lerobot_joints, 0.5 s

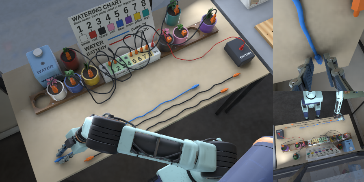R joints -56 64 -17 103 118 49 -151, 369 501 25, -3 71 -71, -100 -3 0, 25. Torso joints 436. Base. Camera 47 268 1200, 36 -18 -92, -45 -89 -1
{"j1.pos": -55.6, "j2.pos": 63.7, "j3.pos": -17.4, "j4.pos": 102.7, "j5.pos": 117.8, "j6.pos": 48.7, "j7.pos": -151.2, "grip.pos": 18, "t1.pos": 436.5, "forward.pos": 0.0, "left.pos": 0.0, "turn_left.pos": 0.0}

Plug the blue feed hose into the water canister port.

{"j1.pos": -55.6, "j2.pos": 64.1, "j3.pos": -17.3, "j4.pos": 102.6, "j5.pos": 118.2, "j6.pos": 48.8, "j7.pos": -151.6, "grip.pos": 11, "t1.pos": 436.4, "forward.pos": -0.1, "left.pos": 0.1, "turn_left.pos": 0.0}
